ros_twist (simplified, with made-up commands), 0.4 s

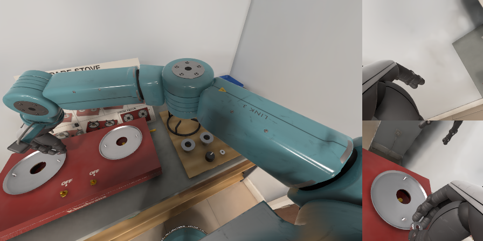R 502 238 950, 0 1 -100, 49 87 1, 12, tips 15 34 124, 24 60 125, 6 60 126. L 543 512 1008, 0 0 -100, -95 -31 0, 96, tips 15 12 123, 24 -102 126, 6 -107 125. Base. Head -23 46. Camera 180 -33 1274, 64 -27 -72, -39 -92 0

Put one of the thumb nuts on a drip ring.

right_twist: {linear: {x: 0.000, y: 0.000, z: 0.000}, angular: {x: 0.00, y: 0.00, z: 0.00}}
right_gripper: {position: 0.000}
right_thumb: {thumb_x: 0.000, thumb_y: 0.000, thumb_z: 0.000}
right_index: {index_x: 0.000, index_y: 0.000, index_z: 0.000}
right_middle: {middle_x: 0.000, middle_y: 0.000, middle_z: 0.000}
left_twist: {linear: {x: 0.000, y: 0.000, z: 0.000}, angular: {x: 0.00, y: 0.00, z: 0.00}}
left_gripper: {position: 0.096}
left_thumb: {thumb_x: 0.000, thumb_y: 0.000, thumb_z: 0.000}
left_index: {index_x: 0.000, index_y: 0.000, index_z: 0.000}
left_middle: {middle_x: 0.000, middle_y: 0.000, middle_z: 0.000}
cmd_vel: {linear: {x: -0.003, y: 0.176}, angular: {z: 0.000}}
head: {pan: 0.00, tilt: 0.00}
